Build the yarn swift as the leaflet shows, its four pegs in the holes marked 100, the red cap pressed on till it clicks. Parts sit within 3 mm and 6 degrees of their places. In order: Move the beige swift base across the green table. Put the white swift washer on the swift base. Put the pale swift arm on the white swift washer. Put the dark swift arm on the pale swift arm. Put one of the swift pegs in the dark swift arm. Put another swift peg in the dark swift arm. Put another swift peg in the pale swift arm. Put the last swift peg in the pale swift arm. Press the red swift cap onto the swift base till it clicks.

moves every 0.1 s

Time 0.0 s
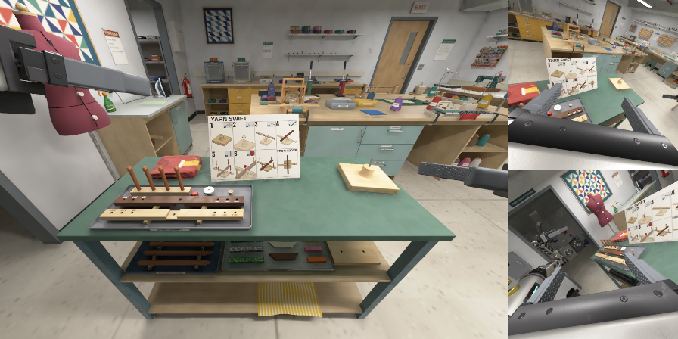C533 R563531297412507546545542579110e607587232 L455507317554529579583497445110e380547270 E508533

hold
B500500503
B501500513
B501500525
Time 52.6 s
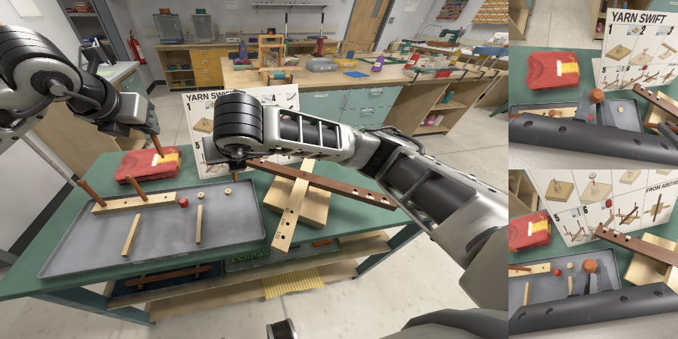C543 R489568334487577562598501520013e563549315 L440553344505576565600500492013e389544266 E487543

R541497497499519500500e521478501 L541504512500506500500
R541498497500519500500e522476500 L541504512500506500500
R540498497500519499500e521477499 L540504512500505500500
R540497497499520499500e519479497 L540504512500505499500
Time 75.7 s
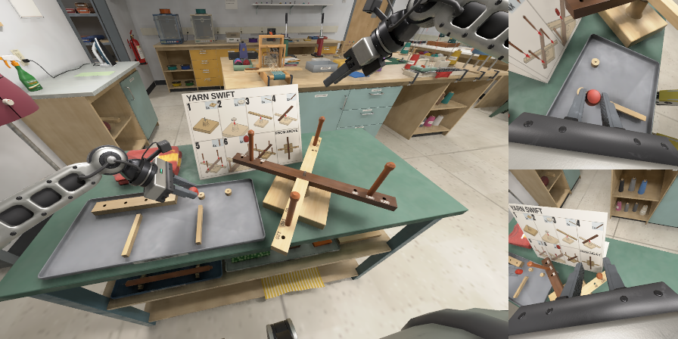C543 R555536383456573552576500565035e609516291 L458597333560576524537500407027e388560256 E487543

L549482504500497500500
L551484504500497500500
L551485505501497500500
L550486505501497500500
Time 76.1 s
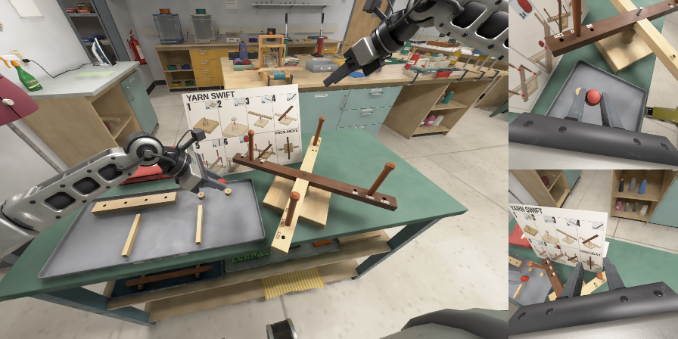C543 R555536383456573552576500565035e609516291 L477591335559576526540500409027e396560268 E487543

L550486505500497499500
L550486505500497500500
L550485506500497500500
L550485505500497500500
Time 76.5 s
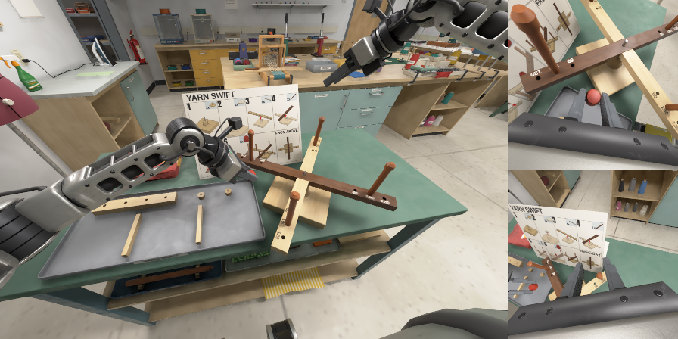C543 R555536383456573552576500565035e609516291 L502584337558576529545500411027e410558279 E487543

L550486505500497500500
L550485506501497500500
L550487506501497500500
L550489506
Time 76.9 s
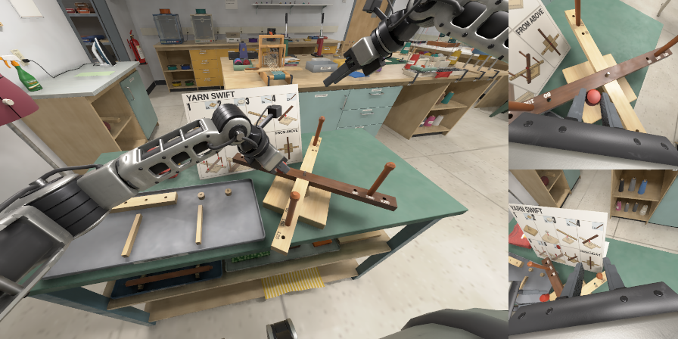C543 R555536383456573552576500565035e609516291 L521579339556576532548500412027e429554288 E487543

L546493505500498499500
L539499504500498500500
L528503503
L515505502
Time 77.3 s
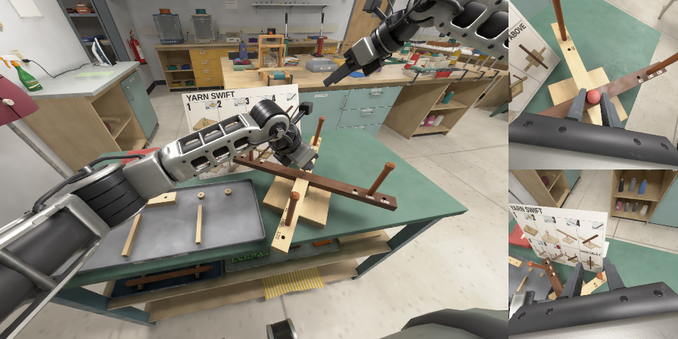C543 R555536383456573552576500565035e609516291 L539578341556576533550500414027e444551291 E487543

L506505501
hold
hold
hold
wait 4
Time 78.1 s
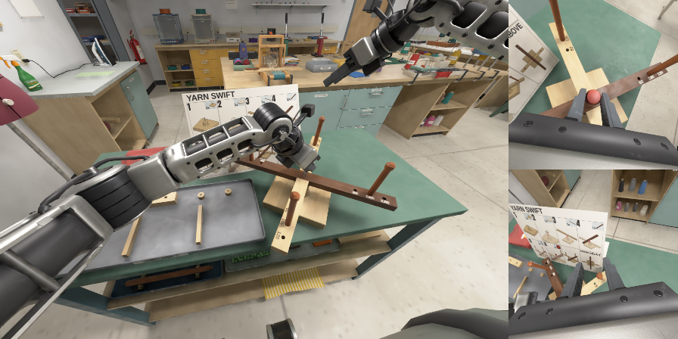C543 R555536383456573552576500565035e609516291 L540579341556576533550500414027e446551291 E487543

L499503500500500499500
L499507500
L499509500
L500509500
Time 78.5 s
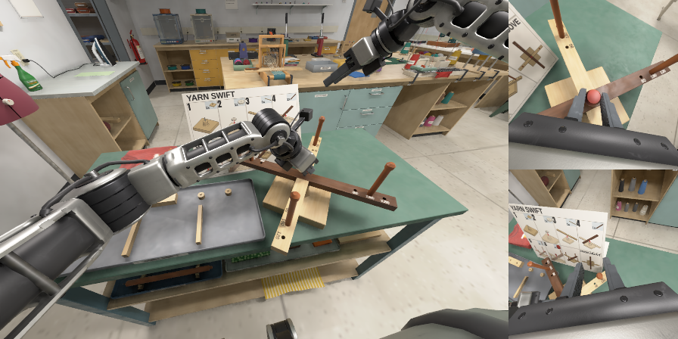C543 R555536383456573552576500565035e609516291 L539582341556576533550500413027e445553290 E487543

L500509500
L500508500
L500508500
L500508500
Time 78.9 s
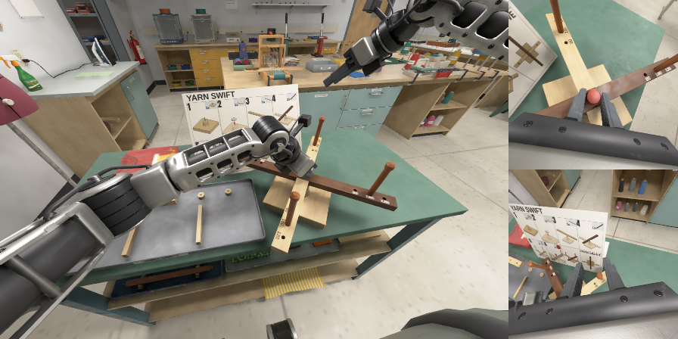C543 R555536383456573552576500565035e609516291 L540586341557576533550500413027e445555290 E487543

L500508500
L499509500
hold
L500508500
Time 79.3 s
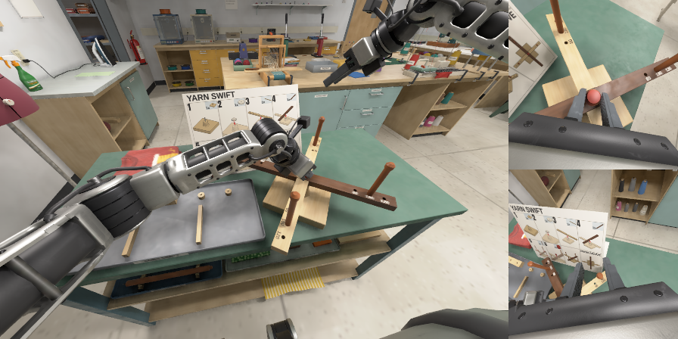C543 R555536383456573552576500565035e609516292 L540586341557575533550500413027e445556290 E487543

L500505500
L500501500
L500499500
L500498500
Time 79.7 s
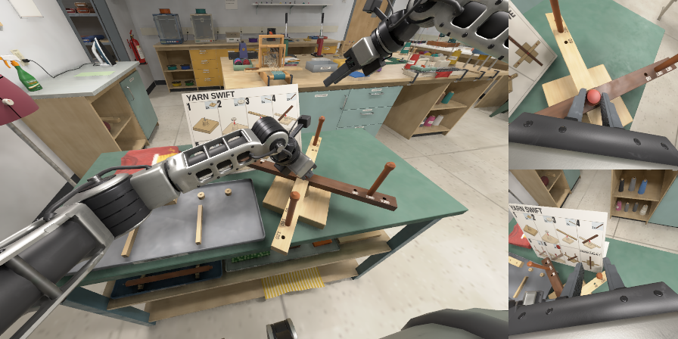C543 R556536383456573552576500565035e609516291 L539586341557576533550500413027e445555290 E487543

hold
hold
hold
hold
hold
hold
hold
L500500500
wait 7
L500500500500500500519
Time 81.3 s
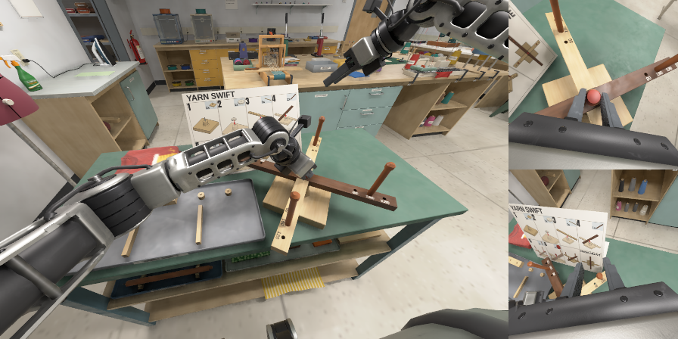C543 R555536383456573552576500565035e609516291 L539586341556576533550500413027e445555290 E487543

hold
hold
hold
L499498499
L493489496
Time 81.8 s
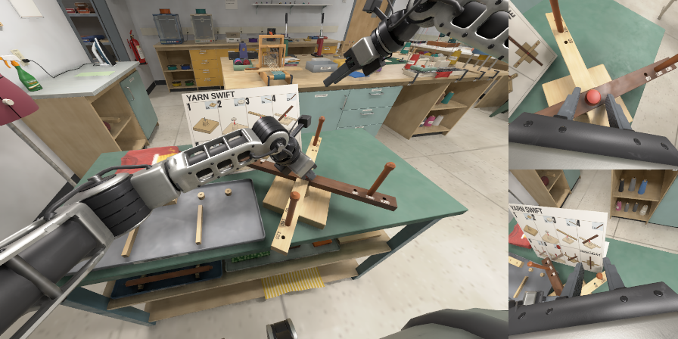C543 R555536383456573552576500565035e609516291 L539586341556576533550500413046e445555290 E487543

L486479493
L478469491
L473464491
L469463492
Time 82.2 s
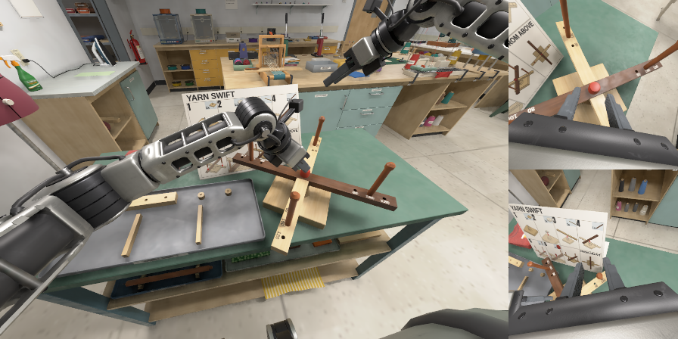C543 R555536383456573552576500565035e609516291 L532575338556576533550500414046e436550291 E487543

L467463493
L465463493
L465463494
L465464495
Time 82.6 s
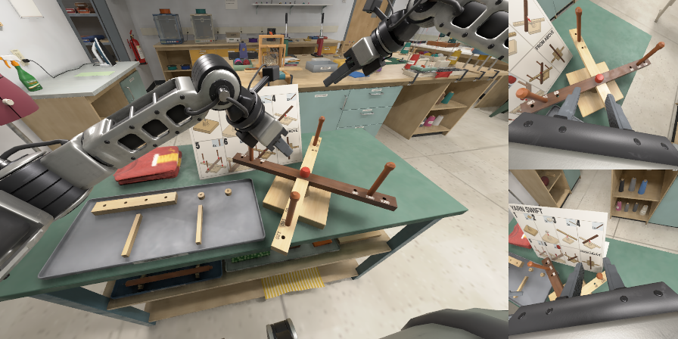C543 R555536383456573552576500565035e609516291 L516557335556576533550500414046e424544290 E487543

L465467495
L469477496
L474487497
L484497498
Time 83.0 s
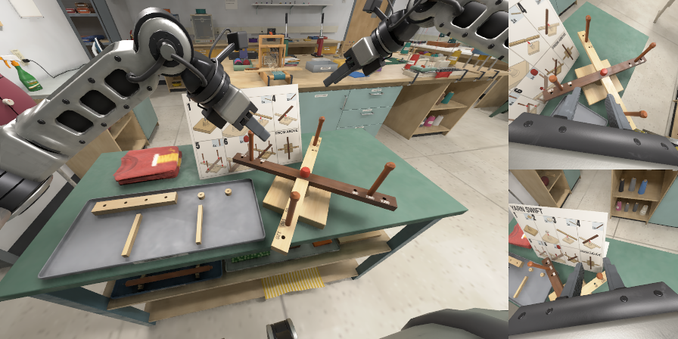C543 R555536383456573552576500565035e609516291 L502547333556576533550500414046e414540287 E487543

L492503499
hold
hold
hold
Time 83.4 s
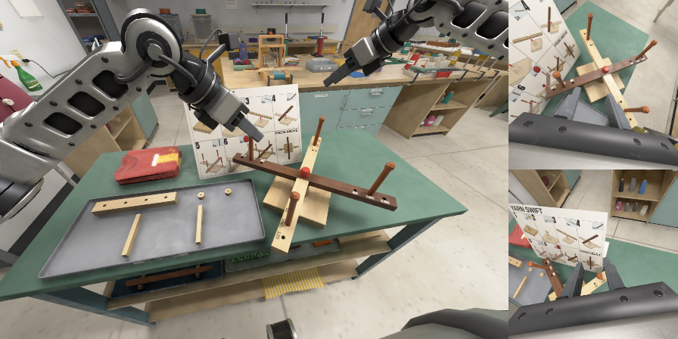C543 R555536383456573552576500565035e609516291 L500548333556576533550500413046e413540286 E487543

hold
hold
hold
hold
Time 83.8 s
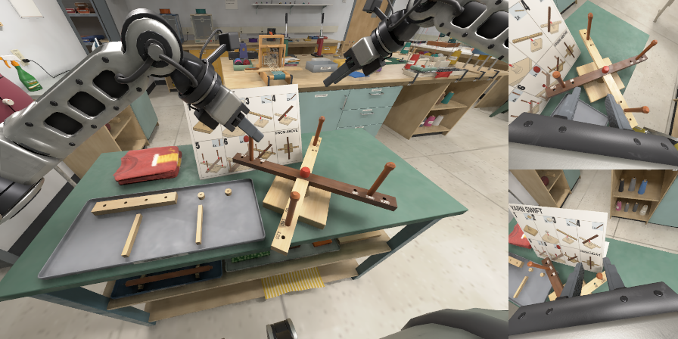C543 R555536383456573552576500565035e609516291 L500548333556576533550500413046e413540286 E487543

hold
hold
hold
hold
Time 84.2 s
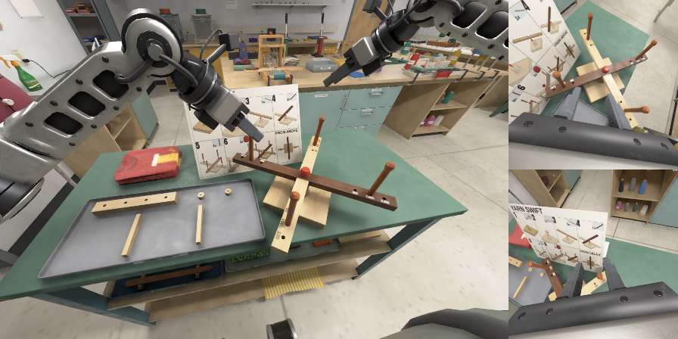C543 R555536383456573552576500565035e609516291 L500548333556576533550500413046e413540286 E487543

done
